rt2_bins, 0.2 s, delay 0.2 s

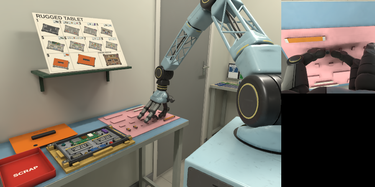R 659 -301 20, 7 9 -99, 16 98 10, 15, tips 0 -20 158, 30 120 161, 0 18 160, -30 122 159. Base. Camera -9 570 461, 66 -71 -25, -73 -68 0

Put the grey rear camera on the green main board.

0 128 128 128 128 128 128 251 128 128 128 128 128 128 128 126 128 128 128 128 128 128 128
